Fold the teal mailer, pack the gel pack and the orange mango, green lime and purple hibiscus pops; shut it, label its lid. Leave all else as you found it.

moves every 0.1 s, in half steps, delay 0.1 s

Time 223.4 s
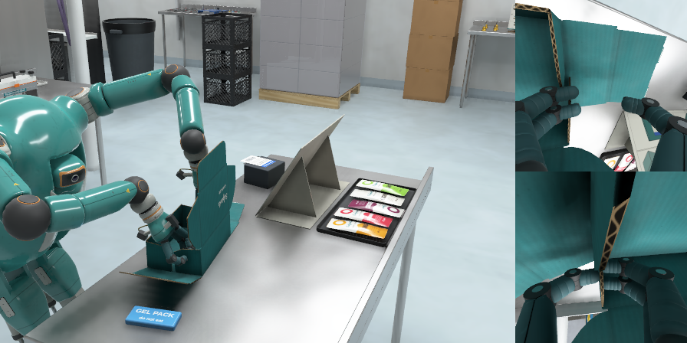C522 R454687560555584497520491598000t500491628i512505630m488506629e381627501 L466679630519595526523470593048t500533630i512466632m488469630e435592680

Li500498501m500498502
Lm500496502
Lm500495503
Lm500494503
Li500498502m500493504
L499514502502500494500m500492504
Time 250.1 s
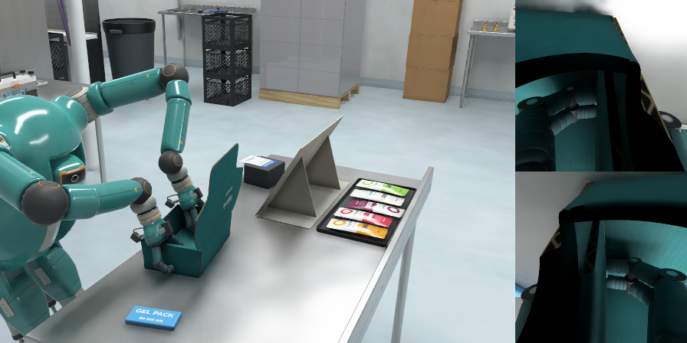C522 R445696561539590483529506595008t500488628i512513629m488513631e389622508 L462695619544590493527495596005t500511627i512489627m488489629e434590676

R499526497 Lt500499500
Lt500499500
Ri500499500
Ri500498500
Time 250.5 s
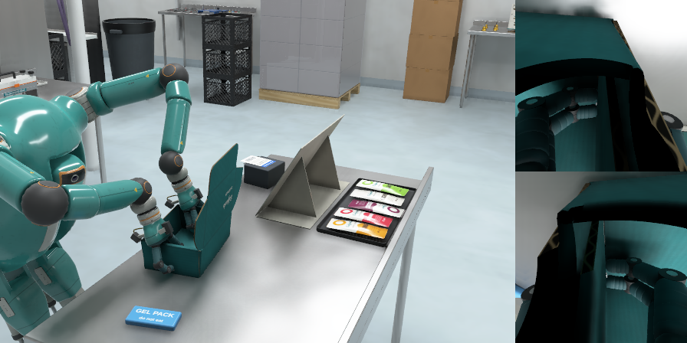C522 R445696561539590483529505595008t500488628i512513629m488512631e389622508 L462696619542590493527495596006t500512627i512489628m488489629e435590676

R499526496 Lt500498499
hold
Lt500497499
Lt500500502i500498503m500500501
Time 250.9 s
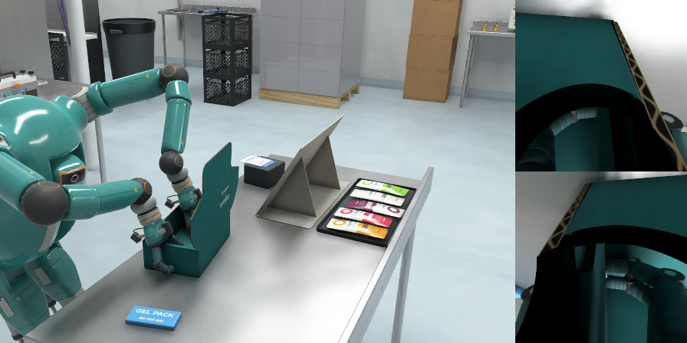C522 R445696561539591483529505595007t500488628i512512629m488512631e389622508 L461696619542591493527495596006t500513627i512489628m488489629e435590676

Ri500498500 L501524504t500497500i500500501m500502499
L501526504t500494498i500503500m500505498
L501526504i500504498
Lt500494497m500505498
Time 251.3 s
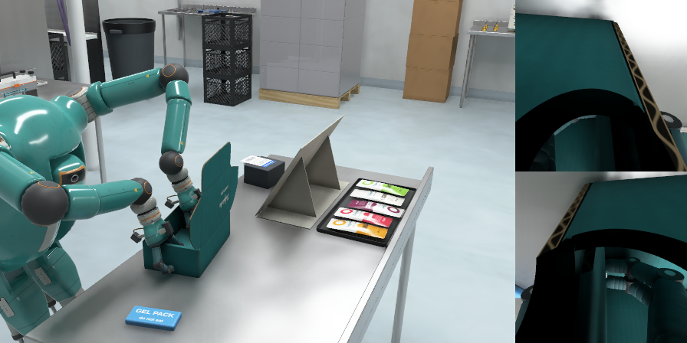C522 R445696561539591483529505595007t500488628i512512629m488512631e389622508 L461696619542591493527495596006t500512628i512489629m488489630e435590675

Lt500495498
Lt500496499i500502500m500503499
Li500501500
Lt500497499
Lt500498499m500502499
L501526504t500499500i500501500m500501500
Rt500501499i500498499 Lt500501500i500499500m500499500
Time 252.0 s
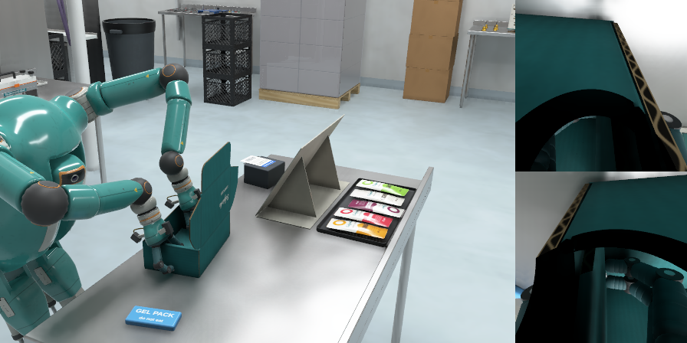C522 R445696561539591483529505595007t500488628i512512629m488512631e389622508 L461696619542591493527495596006t500512629i512489629m488490630e435590675

hold
L501526504
hold
hold
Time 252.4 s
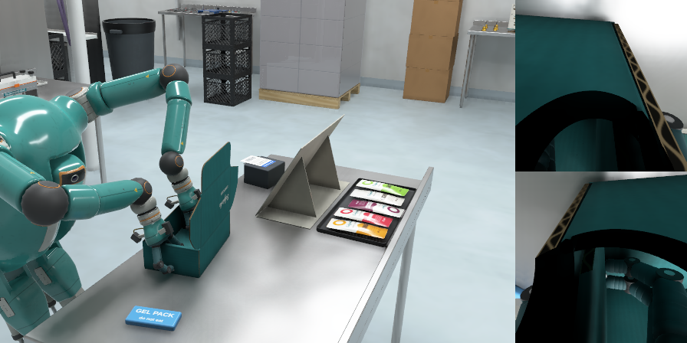C522 R445696561539591483529505595007t500488628i512512629m488512631e389622508 L461696619541591493527495596008t500514629i512488629m488489630e435590675

Rm500500499
Lt500499500i500499501
L502526505t500497499i500501500m500502500e503514491
Lt500494498i500503499m500504499
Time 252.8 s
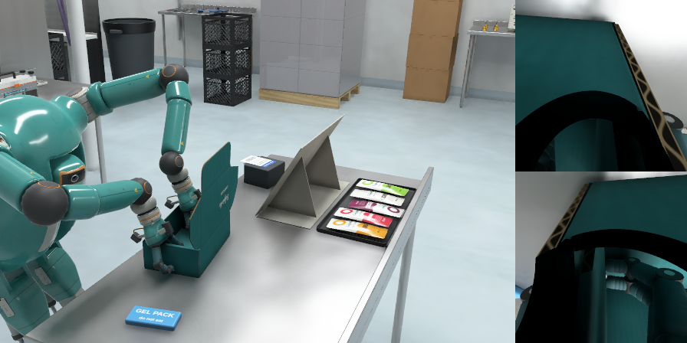C522 R445696561539591483529505595007t500488628i512512629m488512630e389622508 L461696619541591493527495596008t500514629i512488629m488489630e435590675

Rm500500501 Lt500494497m500504498
Lt500495498i500503499
Lt500496498m500503499
Rt500501500 Lt500497499i500501500m500502500
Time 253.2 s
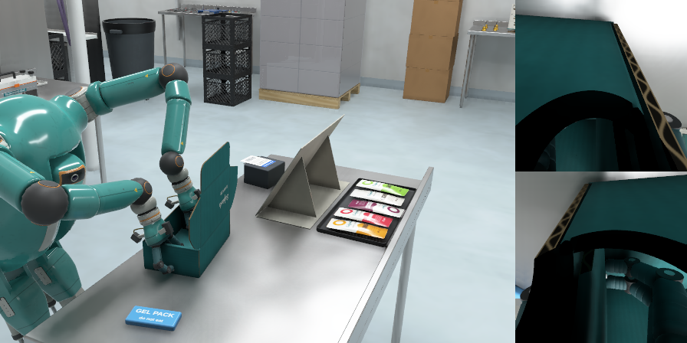C522 R445696561539591483529505595007t500488628i512511629m488513631e389622508 L461696619541591493527495596006t500512629i512489630m488489630e434590675

Ri500497499 Lt500498499m500501500
hold
Rt500494500i500504500m500507500 Lt500499500i500501500m500501500
Rt500487502i500511500m500510500 Li500501500m500501500
Rt500486502i500513501 Lt500501500i500499500m500499500
Rt500493501i500509501 Lt500502500i500497500m500497500
Ri500503501 Lt500504500i500496500m500496500
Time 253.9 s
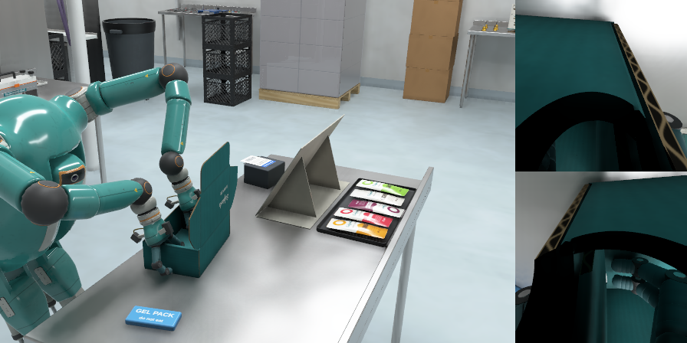C522 R445696561539591483529505595029t500476630i512521630m488521631e389622508 L461696619541591493527495596008t500514629i512489630m488489630e434590675

Lt500506500i500493500m500493500
Rt500501500 Lt500510501i500490501m500490500
Lt500507501i500490501
Lt500504500i500491501
